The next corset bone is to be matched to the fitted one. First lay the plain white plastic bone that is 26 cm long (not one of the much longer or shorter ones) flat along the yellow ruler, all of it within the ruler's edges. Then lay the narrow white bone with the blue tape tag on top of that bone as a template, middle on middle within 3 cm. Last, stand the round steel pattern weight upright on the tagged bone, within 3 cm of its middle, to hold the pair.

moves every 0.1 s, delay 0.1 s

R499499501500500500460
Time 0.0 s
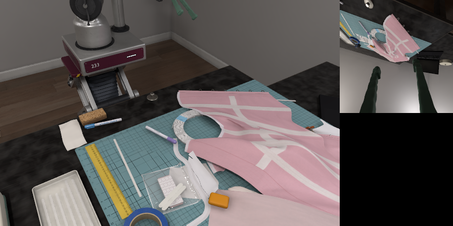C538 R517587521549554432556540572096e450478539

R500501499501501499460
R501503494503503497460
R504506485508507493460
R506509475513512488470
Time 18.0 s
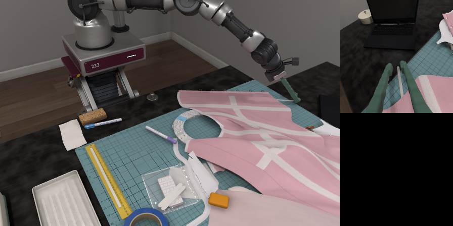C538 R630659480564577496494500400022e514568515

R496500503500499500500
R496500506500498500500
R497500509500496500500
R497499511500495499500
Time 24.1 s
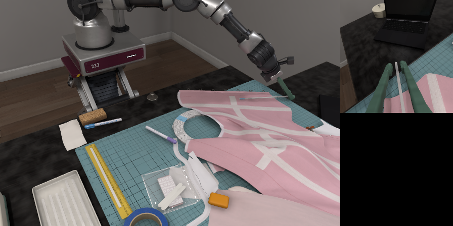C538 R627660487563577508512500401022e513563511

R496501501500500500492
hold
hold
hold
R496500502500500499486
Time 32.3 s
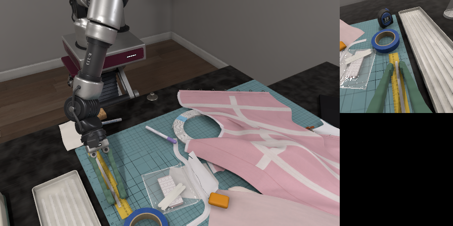C538 R464658359536574442415500447016e457537446

R499495501
R500484504501501500500
R500468509502502500500e500480509
R502463521503505500526
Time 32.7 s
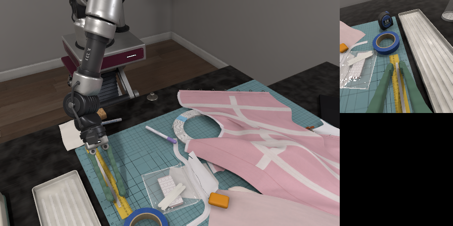C538 R464653359535574443414500448016e457534447

R505472537505508501500
R507485549506509501500
R508496553506509501500
R508502555506509501500e525494523
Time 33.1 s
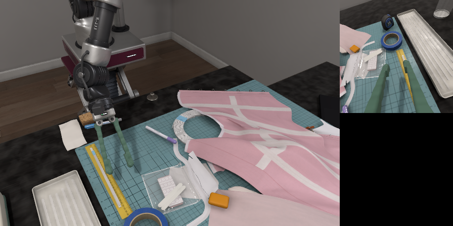C538 R465643373529577443410502457042e461518459

R508503556506509501500e526496524
R508503556506510501500e523495525
R507503555507510501500e521496525
R507503556507509501500e519496525
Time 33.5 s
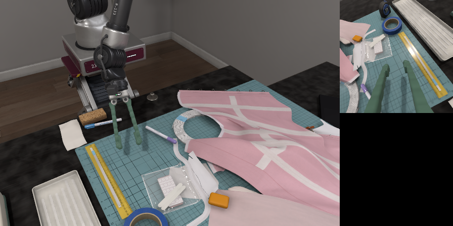C538 R469643399519583447404504473042e471512473

R508503557506509501500
R508503556506510501500
R508503556506510501500
R508502556506509501500
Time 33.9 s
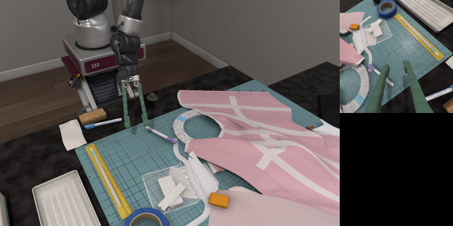C538 R471644423510587452401505488042e479507488

R508502556507509501500
R508502555507510501500
R508502556506510501500
R508502556506509501500
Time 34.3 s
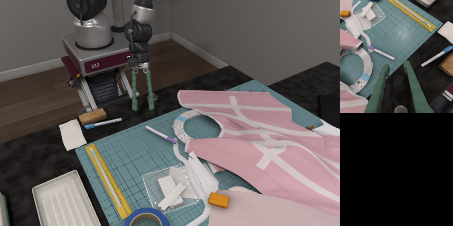C538 R474645447502591459400503503042e484503505

R508502556506509500500
R508502555506509500500
R508502553506509501500
R507501544505508501500
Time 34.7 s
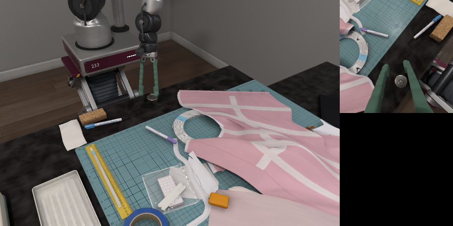C538 R477646471496594467401502517042e485501521

R504500531504505500500
R502500517503502500500
R501500507
hold
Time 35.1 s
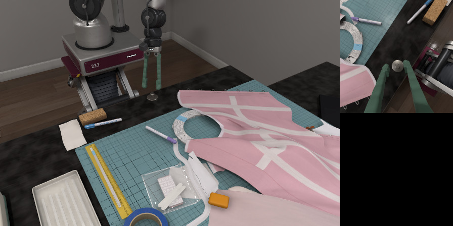C538 R479646482493596471403500523042e484499530

hold
hold
R499507503
R499514505
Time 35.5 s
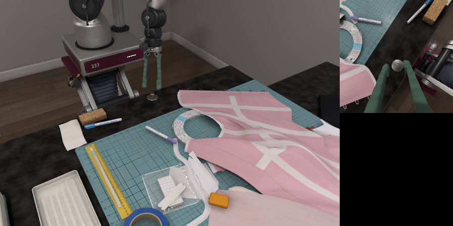C538 R479646482493596472403500523042e484499530

R499519504500501500500
R499521503
R499515502
R499506501
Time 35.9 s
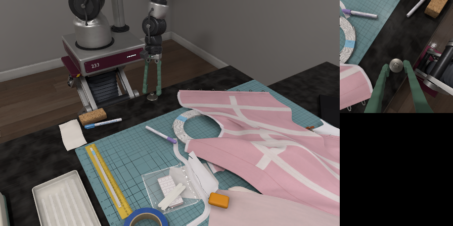C538 R478655483493596471403500524042e491506527

R499501502
hold
R500500501
R500500501500500500467
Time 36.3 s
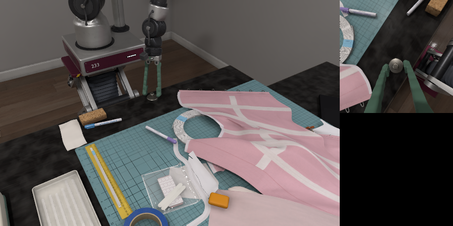C538 R478656483493596472403500524042e492508526

hold
hold
hold
hold
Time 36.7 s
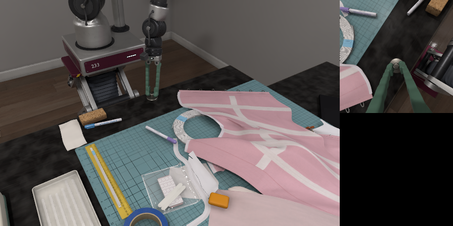C538 R478656483493596472403500524014e492508526

hold
R499499501500500500494
hold
hold
R500499502
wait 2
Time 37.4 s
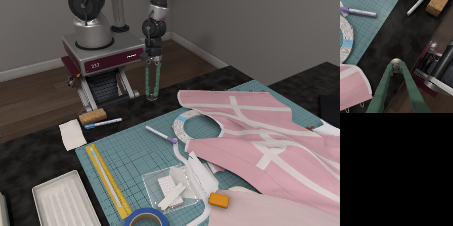C538 R478656483493596472403500524014e492508526

hold
R498492499
R497484495
R494474485500498500500
R492467474499496500500
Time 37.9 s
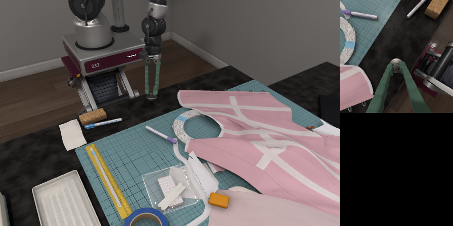C538 R478653482493596472403500524014e490505525

R488473463499493500500
R484484455499490500500
R484493451499489500500
R483497450499488501500
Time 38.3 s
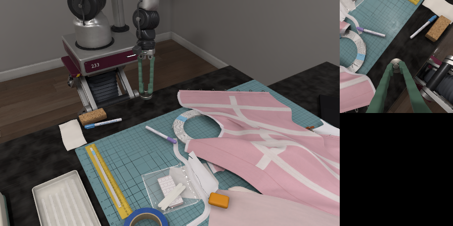C538 R473643466496596471401500514014e477495514

R483498451499488501500e482507446
R484498452499489500500e477508447
R483498451499489500500e471508446
R483498452499488500500e465509447
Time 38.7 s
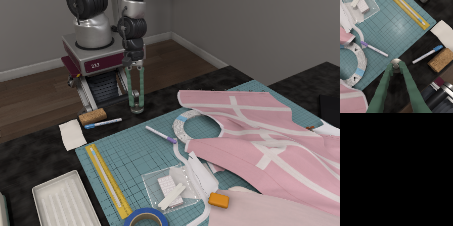C538 R467642444501596471400500496014e468495493

R483498452499488499500e459510448
R483499453500489499500
R483498453500489500500
R483498453499489500500
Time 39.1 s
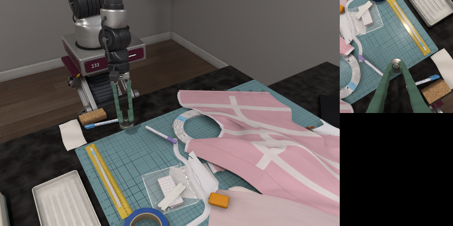C538 R462642425506596472402500480014e451496475

R483498454499489499500
R482499453499488499500
R481503452499488499500
R482510454499489499500
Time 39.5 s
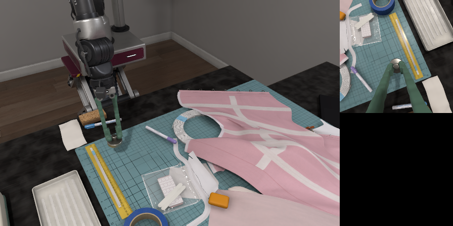C538 R455642401511596474408499461014e425501459

R486516463499492499500
R490518475499495499500
R494513487499497500500
R497506496
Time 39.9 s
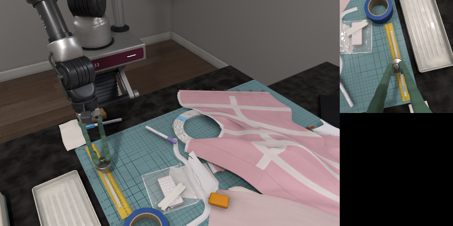C538 R450649384515596475414500449014e406515447

R499501500
hold
hold
R500499502
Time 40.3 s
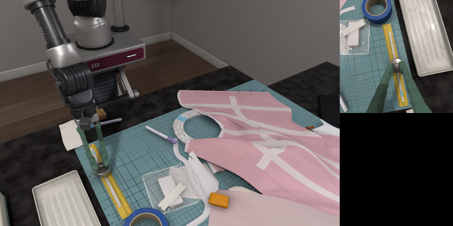C538 R449651382515596475415500448014e406517446

R501501503
R501503504
R501503503
R500503502
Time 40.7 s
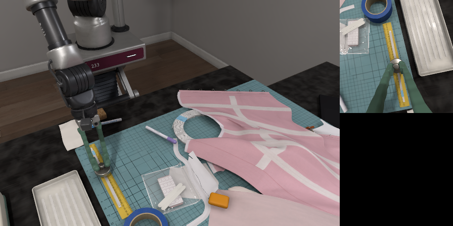C538 R449652383515596475415500448014e407517446

R500502501
R500502501
R499501502
R499501502
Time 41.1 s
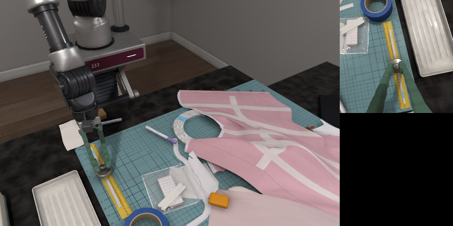C538 R450654383515596475415500448014e408518445

R499501501
R499502501
R500502501
R499499502
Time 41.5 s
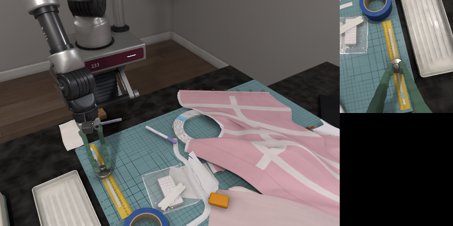C538 R449655383515596475415500448014e409519445

hold
hold
hold
hold
R500498501
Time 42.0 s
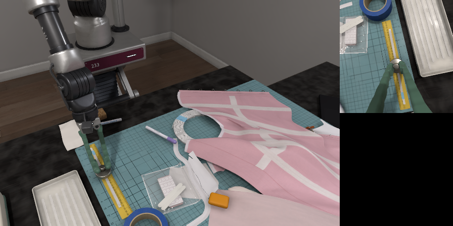C538 R449655383515596475415500448014e409519445

R500498501500500500529
R500499501
hold
hold
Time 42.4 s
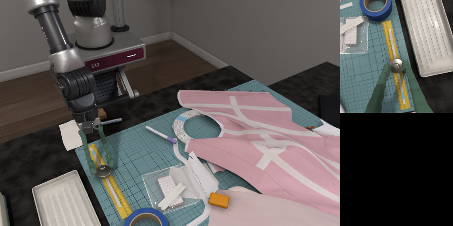C538 R450654383515596475415500448036e408519445

hold
hold
R500497501
R499489502
R499479503
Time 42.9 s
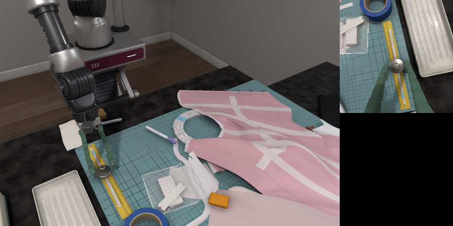C538 R450654383515596475415500448043e408519445

R496471507
R493467512
R490468517
R489470520
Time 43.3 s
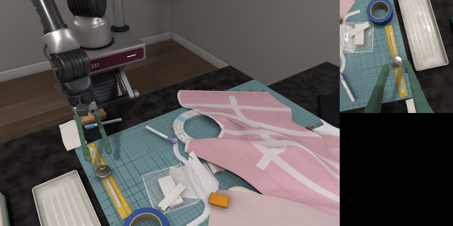C538 R447641386515596475415500448043e405510451

R491476517
R493484512
R496492507
hold
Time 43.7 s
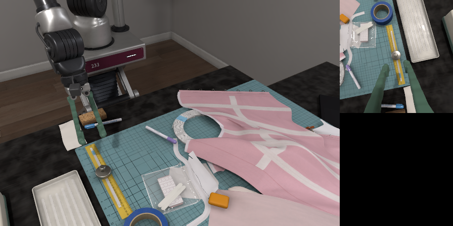C538 R444633392515596475415500448043e400502459

hold
hold
R499499501
hold
R498499500
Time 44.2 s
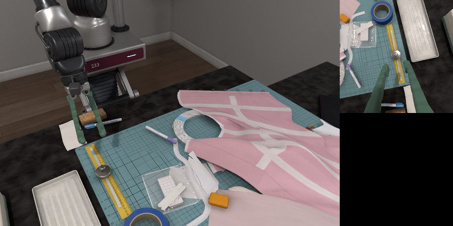C538 R444632393515596475415500448043e400501460

hold
R499499501
hold
hold
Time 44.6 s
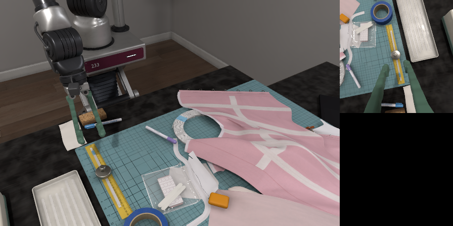C538 R443632392515596475415500448043e399501460

hold
hold
hold
hold
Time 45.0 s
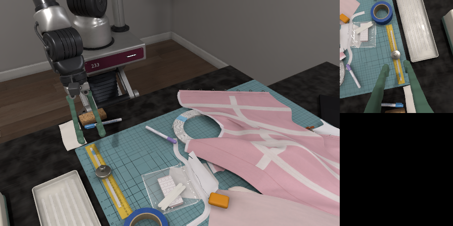C538 R444632392515596475415500448043e399501460

hold
hold
hold
hold
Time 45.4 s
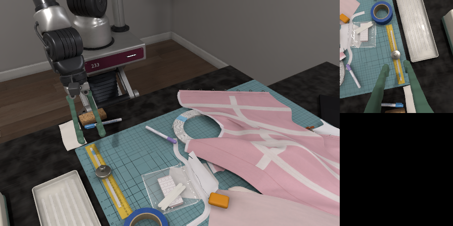C538 R444632392515596475415500448043e399501460

done
